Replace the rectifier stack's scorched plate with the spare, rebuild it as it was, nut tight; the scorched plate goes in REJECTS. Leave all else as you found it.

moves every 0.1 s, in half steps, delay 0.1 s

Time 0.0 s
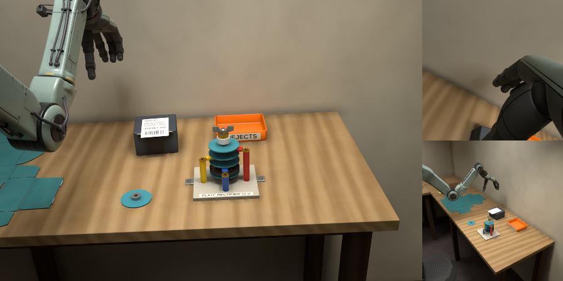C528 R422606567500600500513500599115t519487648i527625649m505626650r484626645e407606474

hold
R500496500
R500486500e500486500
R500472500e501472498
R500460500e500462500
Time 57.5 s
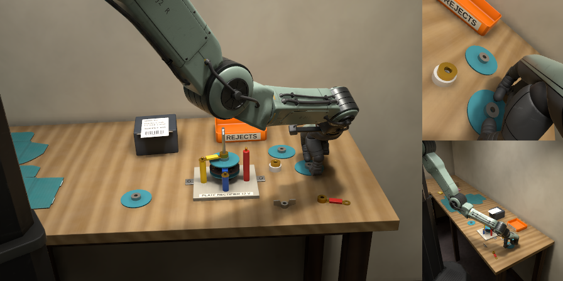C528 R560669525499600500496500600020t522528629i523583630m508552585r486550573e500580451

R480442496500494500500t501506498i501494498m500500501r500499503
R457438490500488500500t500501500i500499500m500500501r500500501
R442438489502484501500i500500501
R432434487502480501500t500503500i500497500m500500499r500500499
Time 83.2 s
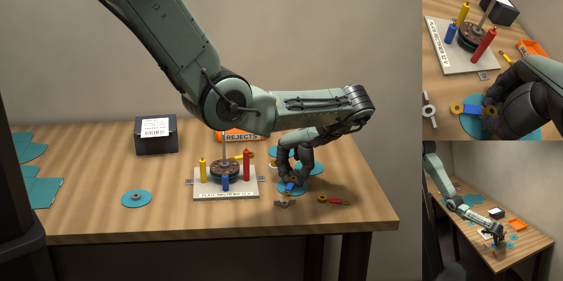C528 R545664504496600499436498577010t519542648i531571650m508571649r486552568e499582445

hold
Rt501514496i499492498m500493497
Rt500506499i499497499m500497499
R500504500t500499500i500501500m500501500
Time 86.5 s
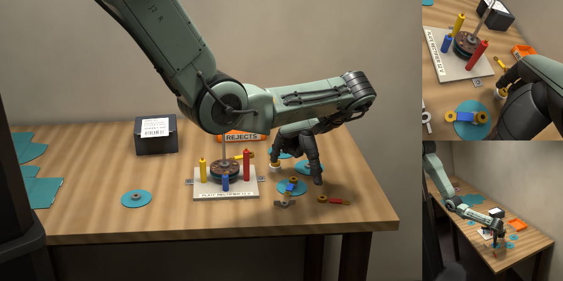C528 R545656504496600499436498577083t520487647i520625648m508552590r486548580e497583444

R490488501499502502500t500509502i500491502
R481480505498504504500t500512501i500488501
R477476505498504504500t500513501i500487501
R475476504498504504500t500511500i500489500
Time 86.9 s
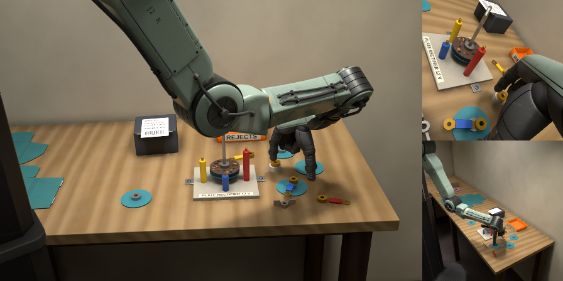C528 R542653505495600498437498578064t520499649i520612650m508553590r486548580e494585443

R477476505497506505500t500510500i500490500
R476474507499506506500t500509498i500489494
R474474506499504506500t500510493i500489488
R474472506497504505500t501511486i502490484
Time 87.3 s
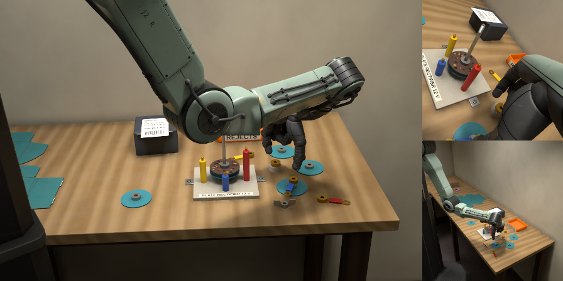C528 R536647506491600497441497580044t520512647i520596644m508553590r486548580e490587442

R471472507497504505500t502511482i502492486
R471472507500506504500t502508486i502491492
R471472507499506506500t501508493i501491497
R471474507497506505500t500504498i500497499
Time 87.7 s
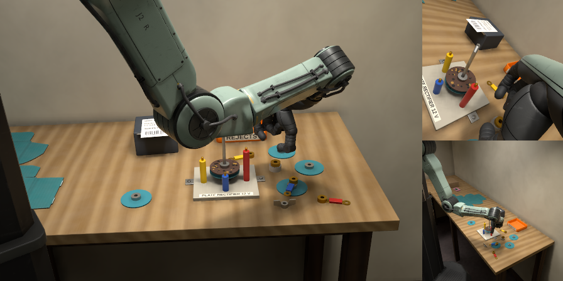C528 R530640508487599496444496583025t522524629i522585630m508553590r486548580e486589441

R471476507497506505500i501497500
R468476508499504506500i500498500
R468476508499504506500t500502500
R468478508498506508500t500503500i499500500
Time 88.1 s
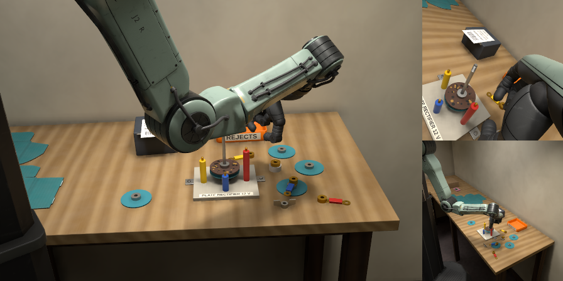C528 R523635510483599495448495585021t522527629i523582630m508553590r486548580e482590440

R467480507498508508500t501504499i501496499m500500499r500500499
R466482508496508507500t500501500i500499500m501500500r500500501
R464484507496508507500m500500501r500500501
R466484508498508508500t500501501i500502501m500500501r500500501
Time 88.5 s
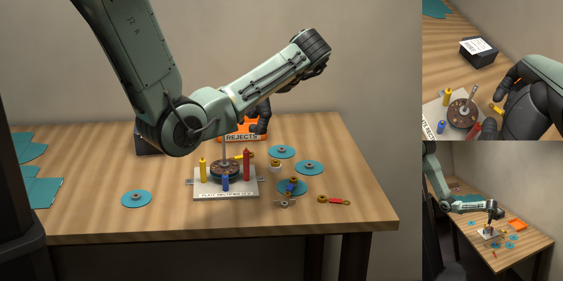C528 R515630511478597494453495588018t522530628i523580630m508552590r486548580e478591439

R467486509499506506500i500501500
R468490508499506506500i500501500
R472494505498506508500
R474496506499506506500
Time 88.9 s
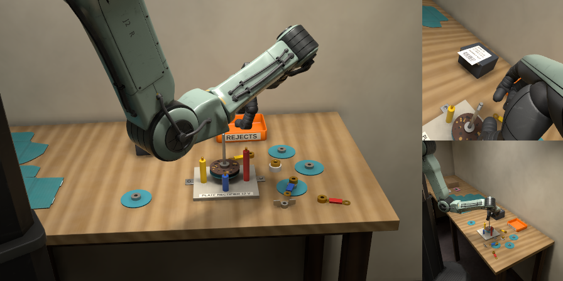C528 R507628513473596494458494591017t522531629i523581630m508552590r486548580e475592438

R474496506497506505500
R475504504497506505500
R485534503
R495568502
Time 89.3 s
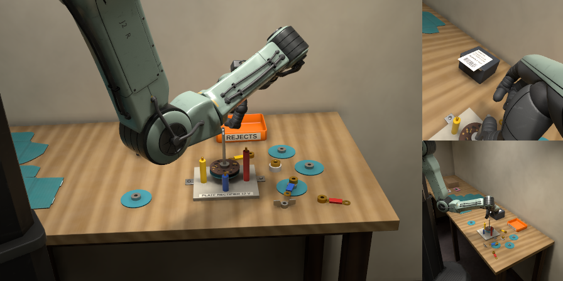C528 R503629514470595493462494592017t522531629i523582630m508552590r486548580e473593437

R500584500
R500588500
R500584500
R500576500
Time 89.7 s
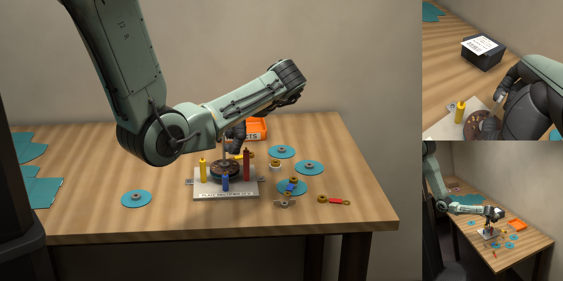C528 R502650514469595493462494592017t522531629i523582630m508552590r486548580e471593436

R501558498
R501538498
R500518500
hold
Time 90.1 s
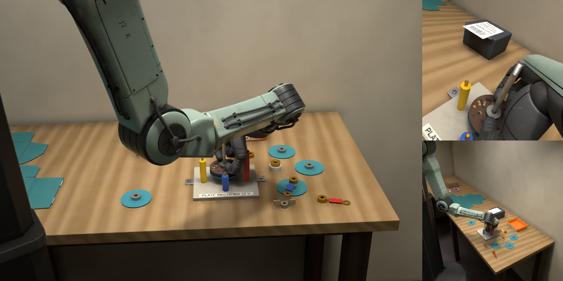C528 R502659514469595493462494592017t523531629i523582630m508552590r486548580e472593436

R500500500500500500500
Rt500501500i500498500
R500500500t499505500i500495500
hold
Rt500504500i501495500
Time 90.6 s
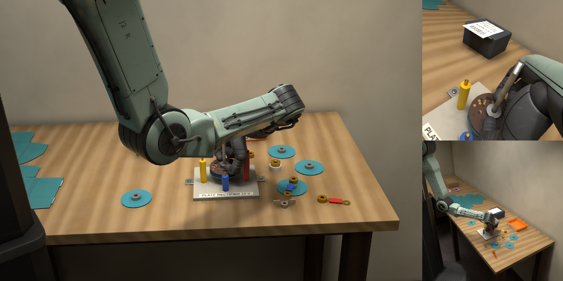C528 R502659514469595493462494592013t522534629i523579631m508552590r486548580e472593436

Ri501495500
Ri500495500
Rt500497500i500495500
Rt500506496i501493496m500500498r500500498
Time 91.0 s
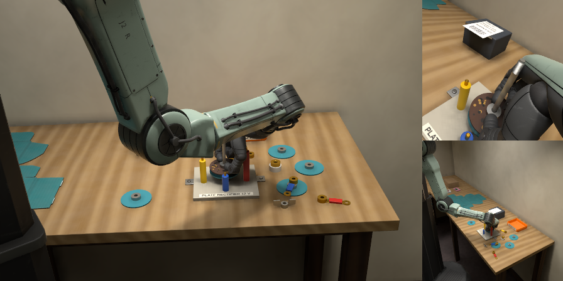C528 R502659514469595493462494592008t522536629i524574631m508552590r486548580e472593436

Rt502516492i503485491m500499496r500500496
Rt503524488i505480487
Ri504480487m500500496r500500496
Rt502521490i504481489m500500496r500500497
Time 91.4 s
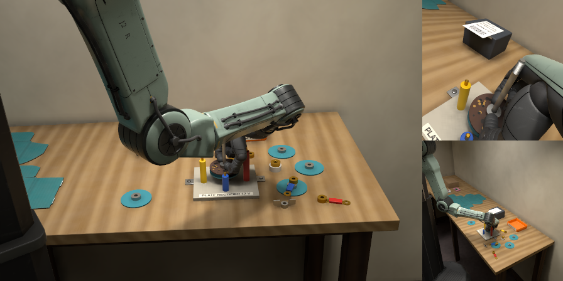C528 R502659514469595493462494592006t522536628i524572630m508552586r486548576e472593436

Rt501517493i503484492m500500496r500500497
Rt501512495i501488494m500500496r500501497
Rt501511495i502489494m500500496r500501497
R500498500m500500496r500501497
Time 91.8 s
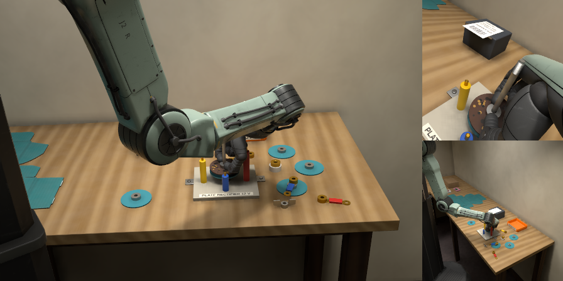C528 R502659514469595493462494592006t522537629i524572631m508552582r486549573e472593436

R500480500m500500496r500501497
R500460500m500501497r500501497
R500440500
R500428500t501512495i502488494m500502499r500501498
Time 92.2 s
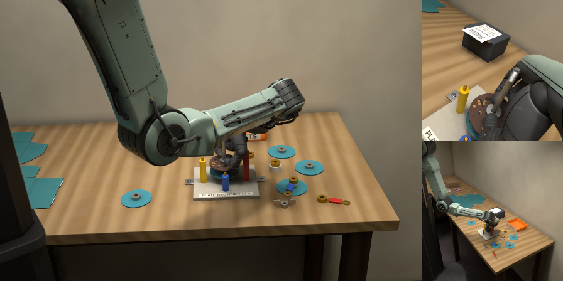C528 R502655514469595493462494592007t522537629i524572631m508552577r486550569e472593436

R500422500t502515493i503486492
R500422500t502517492i503483491r500501499
R502424501497500501500t503520490i504481489
R502428505496502500500t503522489i505479487
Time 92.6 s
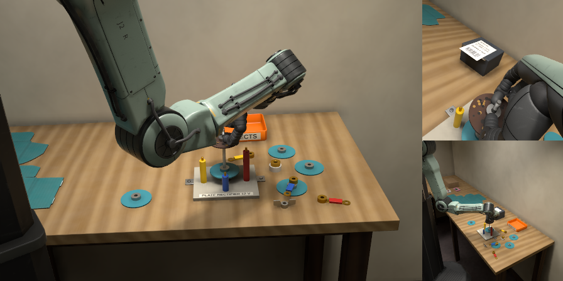C528 R502636514470595493462494592007t522537629i524572631m508554576r486551567e472593436

R503446520492512498500t503524487i505477485
R506468538492522498500
R509488550496530500500
R510502556497536501500
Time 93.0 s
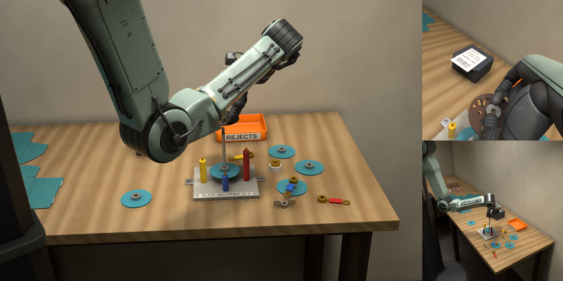C528 R503625520470595492473500596007t523537629i524572631m508554576r486552567e473592439

R510508556500538500500
R510512556501540498500
R509516558501540498500
R511522563503538499500
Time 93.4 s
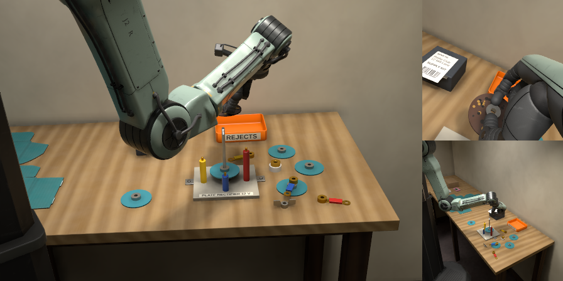C528 R506627533469595500503501600007t523537629i525572631m508554576r486552567e471592440

R511530570503538499500
R513536576501540498500
R513544576501540498500
R513550576501538498500
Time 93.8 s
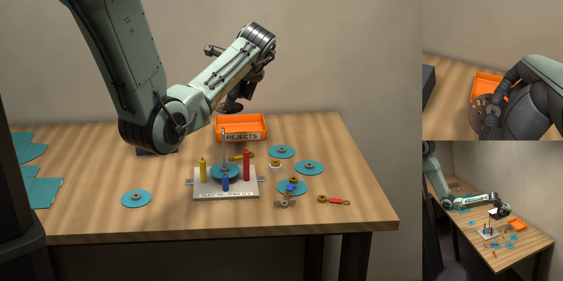C528 R509634549470595509531501595007t523537629i525572631m508554576r486552567e471591445

R511554575501540498500
R511554575504540497500
R512556573502540496500
R512556573501538498500
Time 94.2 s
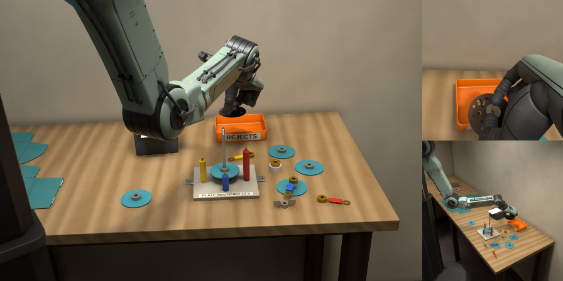C528 R512646566474595517558501582007t522537629i525572631m508554576r486552567e472588455

R510552569501536498500
R510546560502532496500
R505528537502520496500
hold
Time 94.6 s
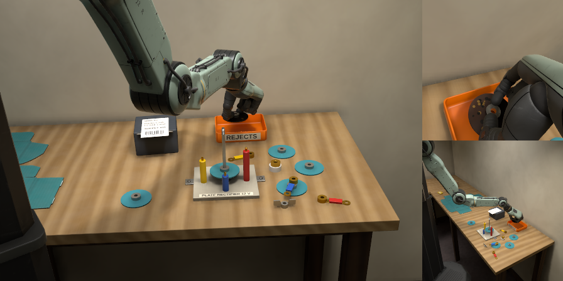C528 R514656581479595523576501565007t522537629i525572631m508554576r486552567e474582468

R499502497t503523487i504479486
Rt502519490i503482489m500500499r500501499
R501502498t501515493i502486492m500501497r500501498
R502524501t501511495i500489494m500500498r500501499
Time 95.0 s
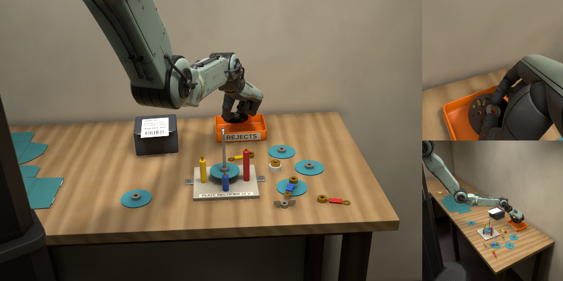C528 R514657581480595524577500564007t523537629i526572631m508554576r486552567e474582468

R502548501
R501552498t502512494i502488493m500499501r500500501
R501542498t502515493i503486492m500500502
R501524498t502517492i503484490r500499501
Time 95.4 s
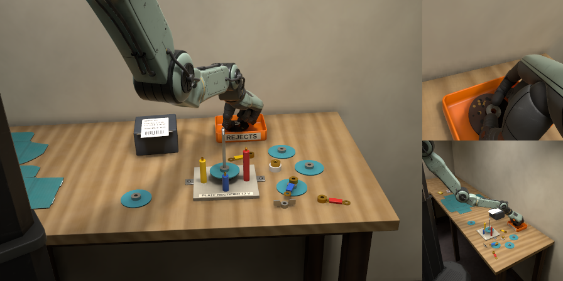C528 R514666581480595524577500564007t523537629i524572631m508554574r486553566e476580472

Rt502520490i504481488
hold
Rt502515492i503485491m500500499r500501499
Rt501510495i501490494
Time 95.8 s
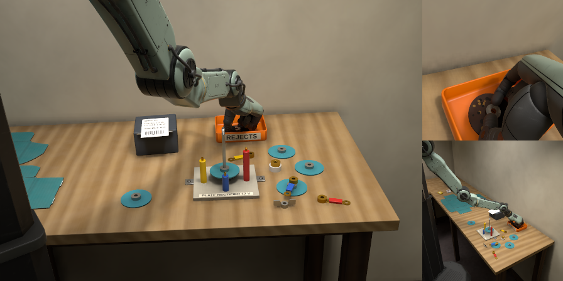C528 R514668581480595524577500564007t523537629i525572631m508555575r486552567e476579472

R500502500t500504498i500496498r500500499
Rt499500500i501500500m500500501r500499501
R500502500t500499500i500501500m500500501
Ri500501500
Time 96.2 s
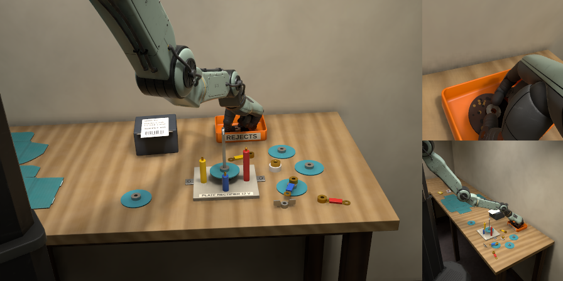C528 R514668581480595524577500564008t523537629i524573631m508554575r486552566e476579473

Rt500498500i500501500
Rt500497500i500503500
Rt500494500i499507500m500499503r500499503
Rt500496500m500499507r500497507
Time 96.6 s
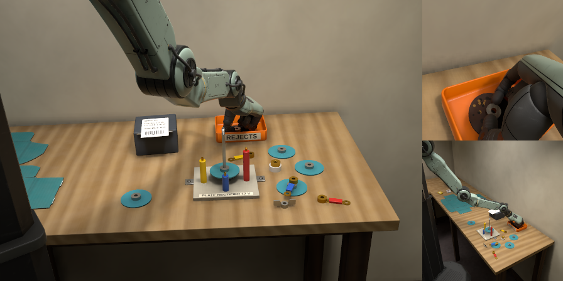C528 R514669581480595524577500564012t523534629i524575631m508554576r486552567e476579473

Ri499503500r500497508
R500496500t500502500m500500507r500498508
R500474500t500503500m500500507r500500506
R498446499t500501500i500502500m500499506
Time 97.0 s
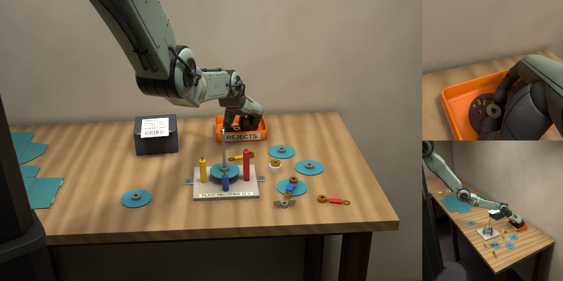C528 R514668581480595524577500564017t523531629i523580631m508553583r486548576e476579473

R494436494500496500500t500499500m500499504
R489440487501488498500r500500501
R481454473502478496500
R470468463501468494500
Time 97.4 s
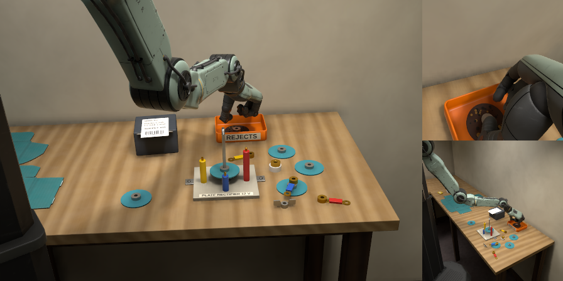C528 R513654579480595523573499568016t522531629i523582631m508552589r486549579e472585463

R466476458501464494500
R467476457503462495500
R467478457503462495500
R464482457503462495500
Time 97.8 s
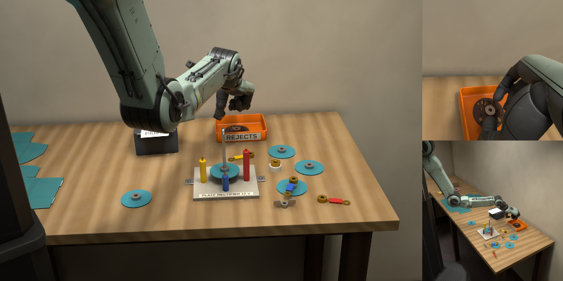C528 R506649571480596520555495583017t522531629i523582631m508552589r486548580e470589454

R463484455500462496500
R463486455500462496500
R459486450503462495500
R452488442503464495500
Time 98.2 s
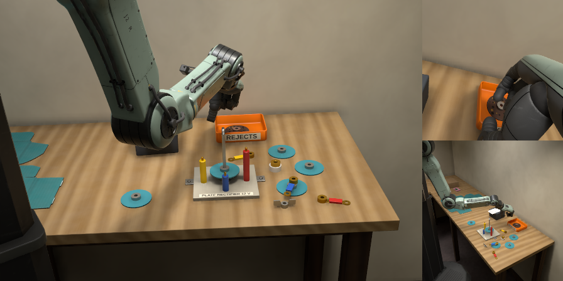C528 R497645560479597515525491596017t522531629i523582631m508552589r486548580e466593443

R448492437501464494500
R449496435500462496500
R449498435500462496500
R448502437500462496500
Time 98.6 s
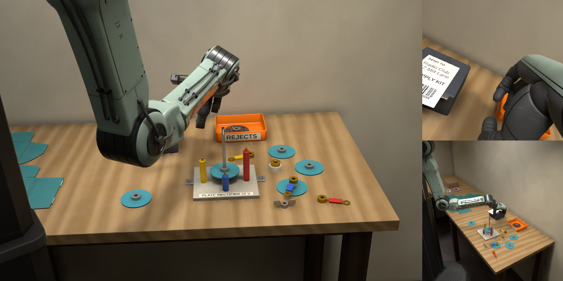C528 R485642545481598511497488599017t522531629i523582631m508552589r486548580e461595432

R448504437502462496500
R449504435503462495500
R449506435501462494500
R450512438500464496500
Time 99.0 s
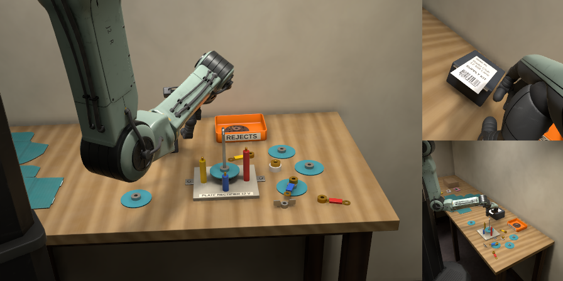C528 R475643533483598508472487595017t522531629i523582631m508552589r486548580e457595425

R452518442500464496500
R455522445500462496500
R457526449500462496500
R460530453501462494500
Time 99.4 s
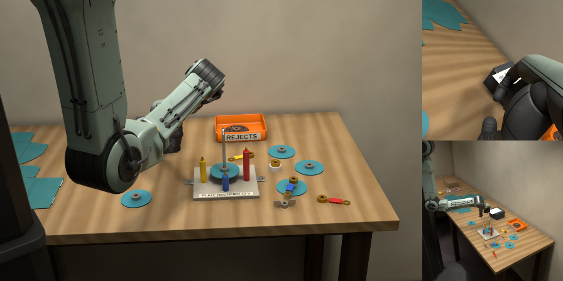C528 R463646518486599505443488581017t522531629i523582631m508552589r486548580e453595417

R462534454501462494500
R463536455501464494500
R462540456502464496500
R464542457502464496500
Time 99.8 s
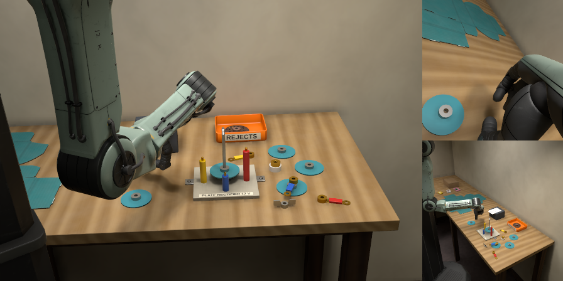C528 R455654508491600503422491561017t522531629i523582631m508552589r486548580e451595413

R466540458501466494500
R469538460501468494500
R481524476502480496500
R493508492500492500500
